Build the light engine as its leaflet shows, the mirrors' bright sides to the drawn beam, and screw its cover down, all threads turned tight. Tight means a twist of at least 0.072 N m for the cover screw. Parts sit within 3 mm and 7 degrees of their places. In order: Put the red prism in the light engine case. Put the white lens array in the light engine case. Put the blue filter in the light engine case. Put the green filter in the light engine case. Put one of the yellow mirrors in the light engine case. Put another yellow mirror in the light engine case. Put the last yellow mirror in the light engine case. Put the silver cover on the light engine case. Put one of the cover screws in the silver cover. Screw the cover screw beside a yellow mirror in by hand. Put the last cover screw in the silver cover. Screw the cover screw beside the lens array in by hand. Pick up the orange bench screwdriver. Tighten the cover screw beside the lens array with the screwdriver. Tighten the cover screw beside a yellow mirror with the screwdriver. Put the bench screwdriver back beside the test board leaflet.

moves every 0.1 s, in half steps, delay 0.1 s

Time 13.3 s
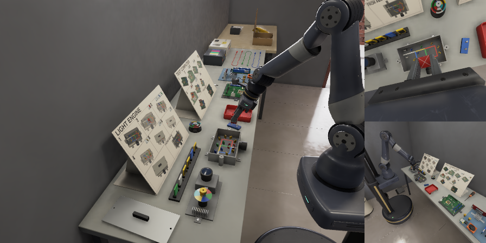C532 R554656498460591513530499595025e610538446

hold
hold
hold
hold
hold
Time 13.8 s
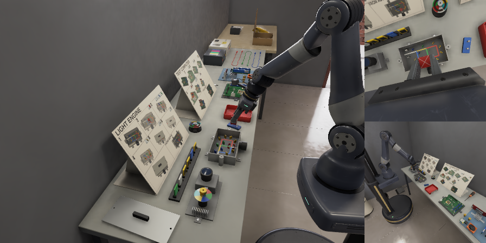C532 R554656498460591513530500595025e610538446

R500508500
R500522500
R501542498
R503558499
R502572501
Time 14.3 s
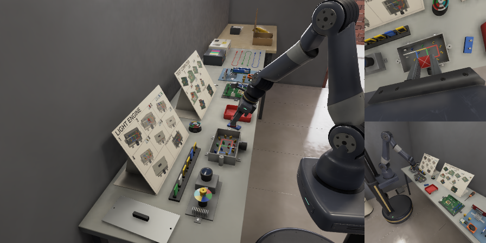C532 R554661497460591513530500595025e607540449

R500578500
R501574498500498500500
R503562499
R502544501
R500528500
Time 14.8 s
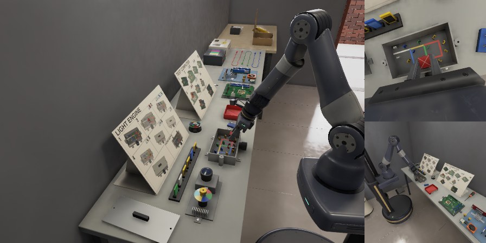C532 R554681497460591512530500596025e598550462

hold
hold
R501498498
hold
hold
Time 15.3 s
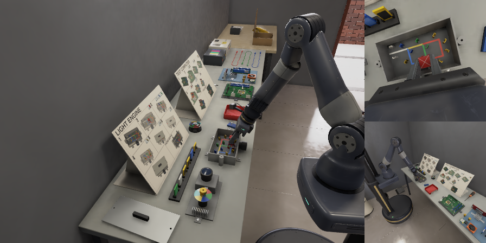C532 R554685497460591512530500596025e596552464

hold
R501502498500502500500
R501506498
R501510498
R502510501
R502510501
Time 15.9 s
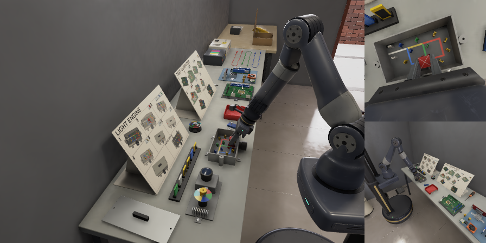C532 R554687497460591513530500595025e595554465

R500508500
R500508500
R500510500
R501510498
R501506498
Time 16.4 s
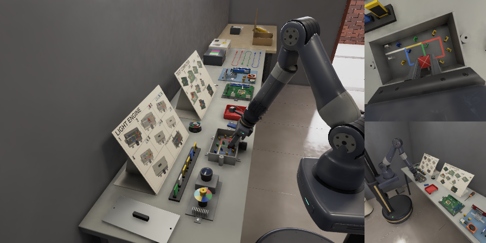C532 R554690497460591513530500595025e594556467

hold
hold
R500500500
hold
hold
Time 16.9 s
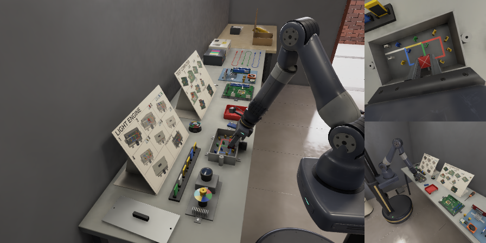C532 R554690497460591513530500595025e594556467

hold
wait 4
R500498500500500500510
R500500500500500500509
hold
R503494499
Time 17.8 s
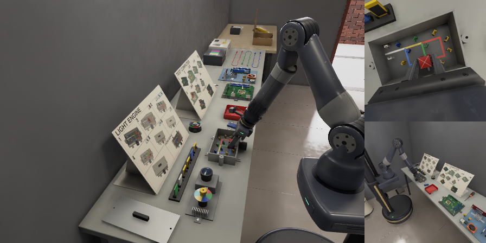C532 R554690497460591513530500595034e594556467

R503486499
R503470499
R501450498
R501430498
R501418498
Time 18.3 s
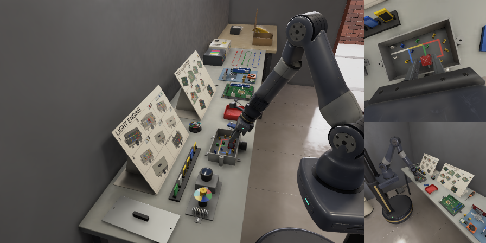C532 R554681497460591513530500595034e597551463

R493416491501494498500
R477424476505484493497
R456450454510470487500
R435480435514456482495
R425498425513446477500
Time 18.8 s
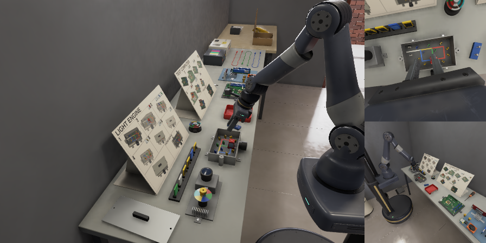C532 R545663488466593511508491599029e602540445

R422502421513444477500
R420500420513442479500
R422500421510442480496
R422500421506440481500
R425500423505442483500
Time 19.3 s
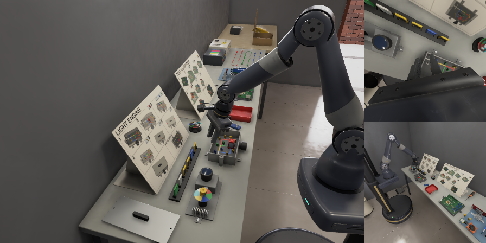C532 R525663468479598507457485589025e591543438

R424500422505442483500
R422500421502442484496
R424498422500442483500
R422498421498440484500
R435514435496450488500
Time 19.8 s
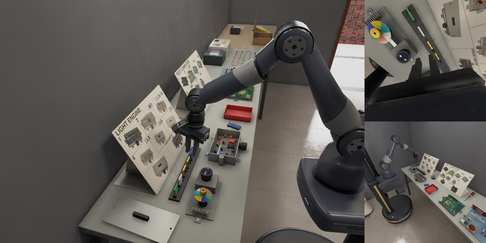C532 R501663443496600502412495546021e571554429

R456536454497464492500
R474550472498478495500
R489556489
R500548500
R504532501
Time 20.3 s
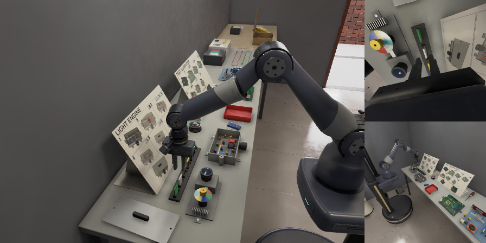C532 R494676436501600500404501530021e561565427

R502516501
hold
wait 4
R504498501
hold
hold
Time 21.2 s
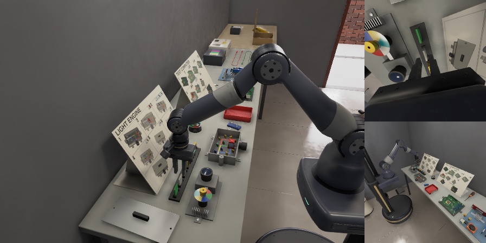C532 R495678437500600500405500530021e560566427

hold
R502506501
R502516501
R502528501
R503534499
R503532499
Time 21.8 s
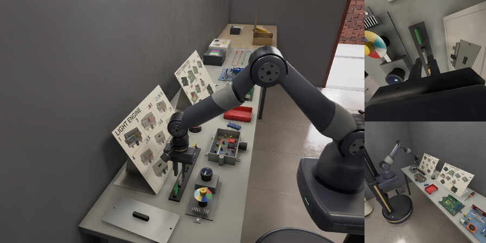C532 R495683437500600500405500530021e559568427

R500522500
R502510501
R502502501
hold
R502498501502500501479
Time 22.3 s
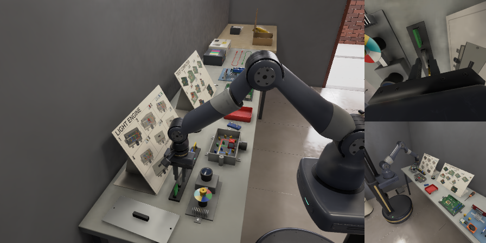C532 R495687437500600500405500530021e557571427

hold
hold
hold
hold
hold
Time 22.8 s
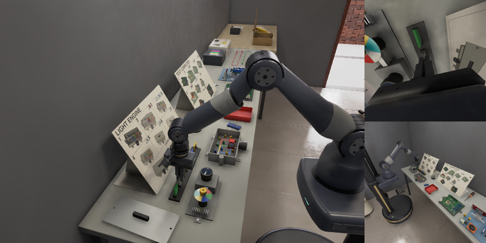C532 R495687437500600500405500530004e557571427

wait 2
R502490501
R502478501
R502458501
R506444502498504499500
R522442520498522499500
R542452541500544500500
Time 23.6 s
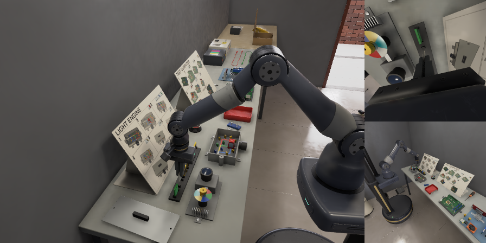C532 R495679437500600500405500531004e560566427

R556472555500560500500
R562490560500566500500
R565498563500570500500
R567500564500572500500
R566500561499570497500
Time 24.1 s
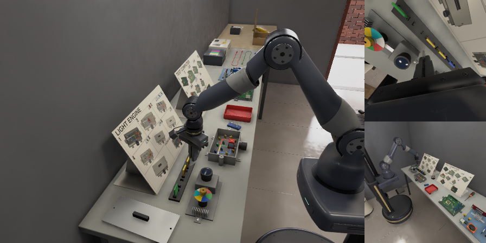C532 R511673453500600500441500581004e572555436

R567500564499570497500
R567500564500570500500
R565500563500570500500
R564506560501570498500
R557514555501562498500
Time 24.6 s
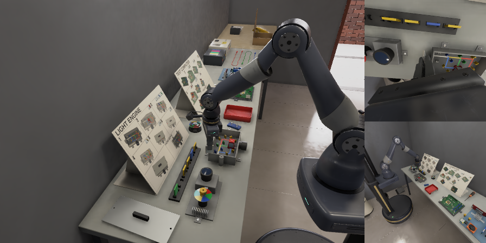C532 R529673471500600499505501600004e580552445

R536530534500540500500
R517546516500518500500
R505540504
R502526501
R501512498502500501500
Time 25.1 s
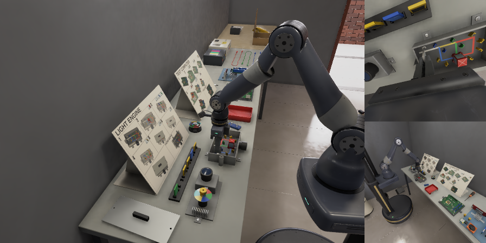C532 R535682477501600499530501595004e579555450

hold
R500498500500500500500
hold
hold
hold
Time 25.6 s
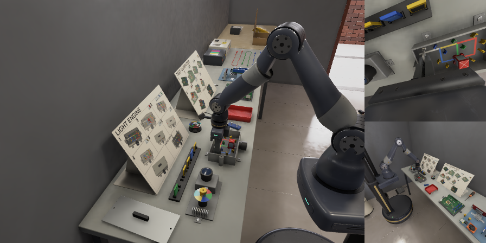C532 R535683477501600499530500595004e578556450

R502502501
R501508503501500498500
R501510503
R500510500
R500510500
R502510501
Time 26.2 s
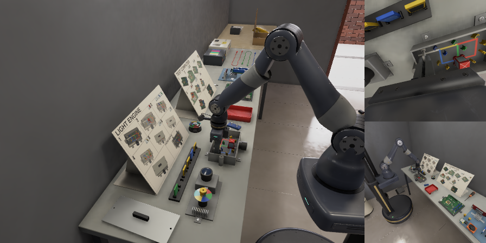C532 R535686478502600500530500595004e576558451

R502508501
R503510499
R503510499
R503508499
R500504500
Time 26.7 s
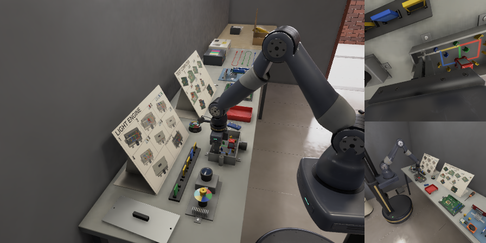C532 R535689478502600500530500595004e575560452

hold
hold
R500500500
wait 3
R502500501500500500510
R502500501500500500509
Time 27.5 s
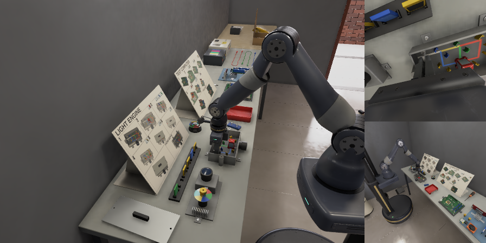C532 R535689478502600500530500595009e575560452

hold
hold
R501496498
R501490498
R501480498
R500460500
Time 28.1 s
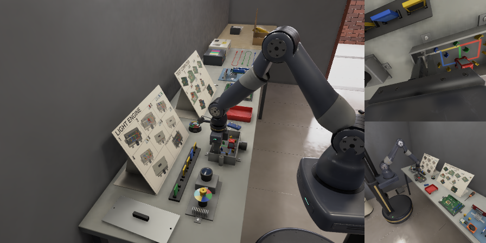C532 R535688478502600500530500595013e575559452

R498446499500508500500
R481448499499534502500
R464464498500558500503
R456480497500570500500
R456494497500572500500
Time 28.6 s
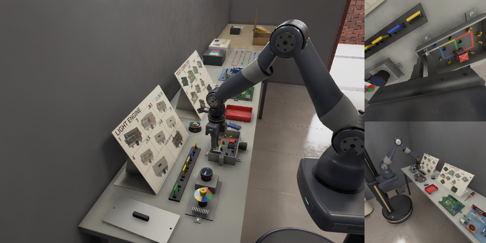C532 R529676477501600500558499582016e578555448

R458500498502572501500
R456500497501572503500
R457498500499570502500
R457498500499570502503
R458498498500572500500
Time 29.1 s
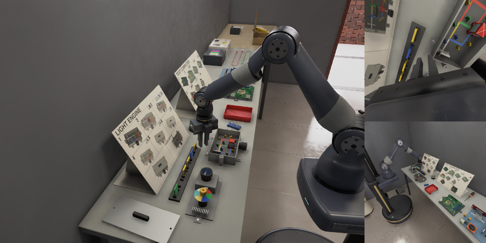C532 R518676477501600500594499533016e573559448

R460498497500570500503
R466502499501558503500
R473504498501544503500
R484510498500528500500
R494512500500514500500
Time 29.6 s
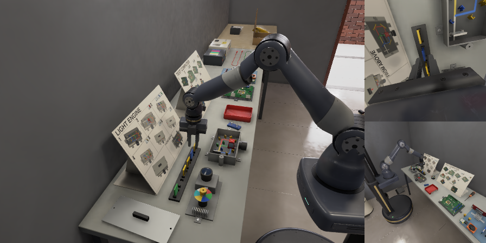C532 R508677476500600500597500476020e568564447

R500508500
hold
hold
R502500501
R502506501
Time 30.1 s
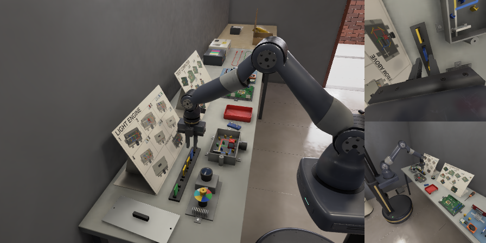C532 R507679476500600500595500470020e566566448

R502516501
R503528499
R504534500499500502500
R502530501
R502520501
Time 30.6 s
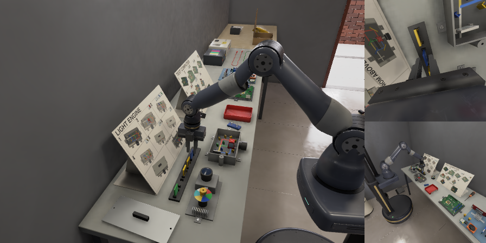C532 R507686476500600500595500470020e564570449

hold
R503502499
R503498499500500500480
hold
hold
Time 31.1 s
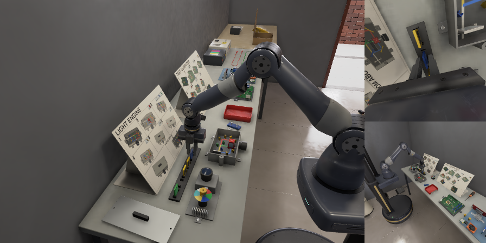C532 R507688476500600500595500470010e563571449

hold
hold
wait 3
R502490501
R502476501
R503456499
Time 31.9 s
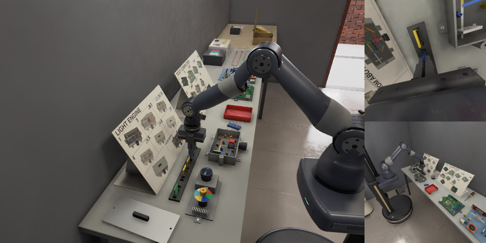C532 R507686476500600500595500470004e564570449

R508442501500504500500
R534440512500522500500
R568452525500546500500
R590474534500562500500
R601492538500570500500
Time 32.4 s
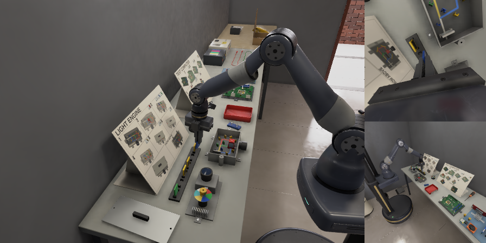C532 R517673480499600500585501448004e572560448

R600504536500570500500
R592512533500564500500
R562532523499542497500
R528548511501518498500
R507544503501506498500
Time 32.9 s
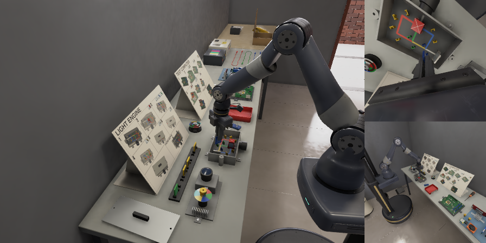C532 R538678488500600500548500412004e583554454

R503526499
R501512498
hold
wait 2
R502500501
R502506501
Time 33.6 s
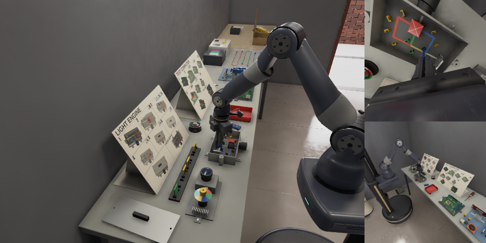C532 R539683488500600500547500412004e580557456

R501510498499500502500
R501510498
R501510498
R500510500
R500510500
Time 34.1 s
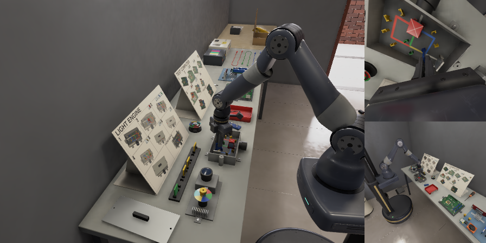C532 R539686488500600500547500411004e579559457

R502510501
R502510501
R502508501
R500506500
hold
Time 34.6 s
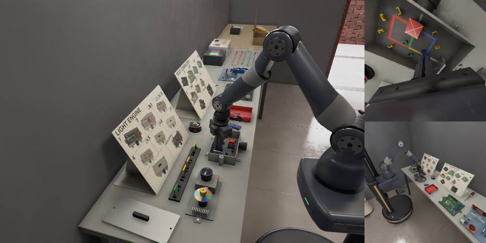C532 R539689488500600500547500412004e578561458

hold
R500502500500500500510
R500502500500500500509
hold
hold
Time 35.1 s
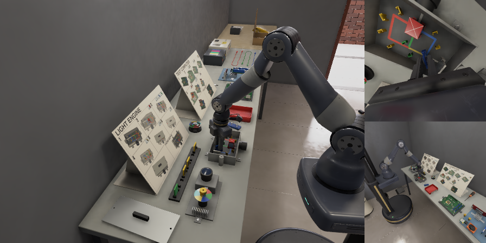C532 R539689489500600500547500412013e578561458

R503496499
R503488499
R503474499
R501454498
R501434498
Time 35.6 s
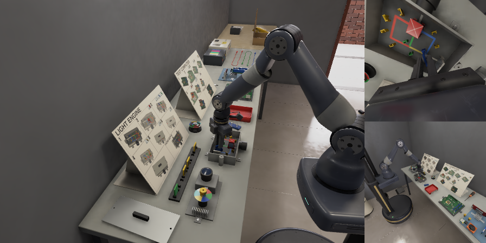C532 R539685488500600500547500411013e579559457

R503418499
R499412493500498500500
R479428468500488500500
R456452439500480500503
R440476420500474500500
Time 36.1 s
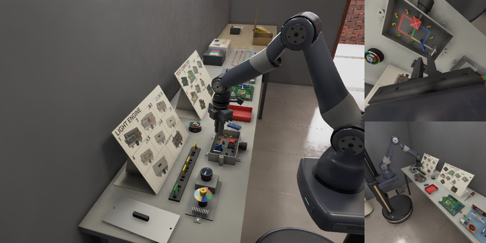C532 R534664481500600500554500416014e586548446

R433492410500468500500
R431500408500466500500
R430500405500468500500
R431500408500468500500
R428500404497466501500
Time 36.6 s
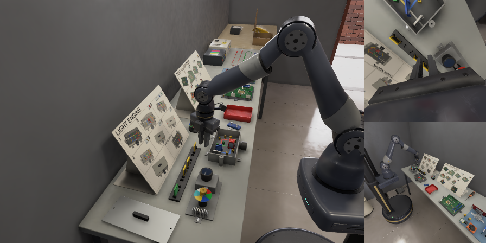C532 R515663456500600501577500436016e577551435

R430498405497468501503
R433498409500468500500
R430498407500468500500
R433504410499470502500
R447524429499476502500
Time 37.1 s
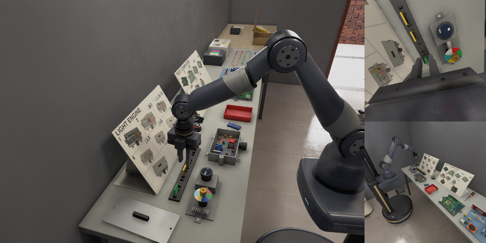C532 R495664430500600500593500462019e566558423

R464542451499482502500
R484554476
R496556494
R504544501500500500500
R504526501
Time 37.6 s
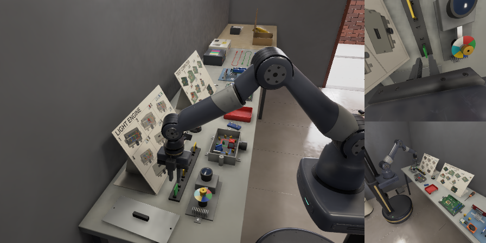C532 R490676423500600500595500470019e559566420

hold
R502502501
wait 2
R503506503
R503516503498500499500
R503528503
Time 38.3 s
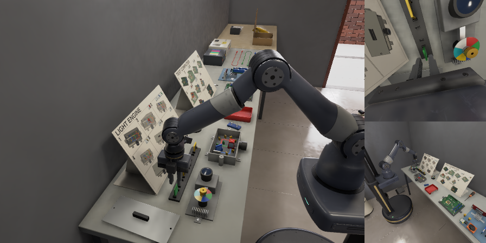C532 R491680423500600500595500470019e557569420

R501534503
R501530503
R502520501
R502510501
hold
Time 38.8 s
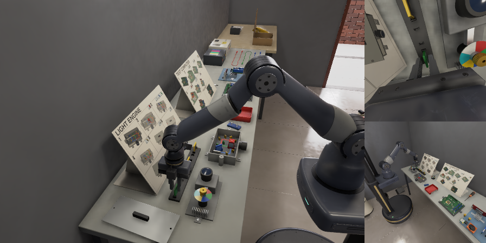C532 R491688424501600500595499470019e555573420

R502498501
R502498501499500502481
R502498501
hold
hold
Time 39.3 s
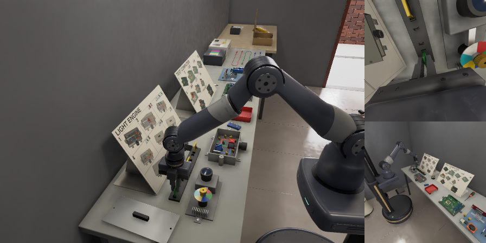C532 R491688424500600499595500470005e555573421

hold
hold
R502488501
R502474501
R502452501
R508436507500502500500
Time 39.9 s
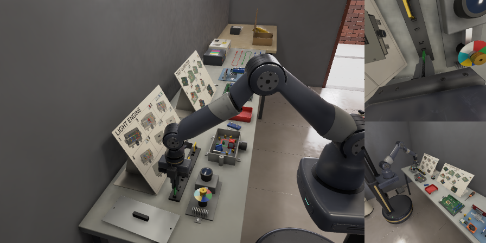C532 R491682424500600499595500470004e557569421

R528440537500510500500
R548458569500520500500
R563478590500526500500
R569492597501528498500
R571498602501528498500
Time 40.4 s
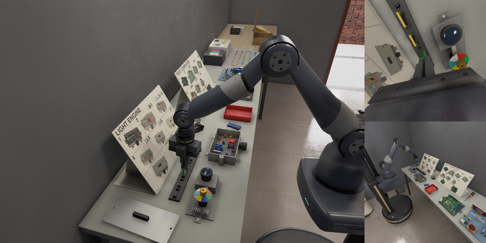C532 R501673440500600499589500455004e565560427

R569500601500528500500
R570498599500530500500
R571498602501530498500
R570498599503528499500
R572500600502530501500
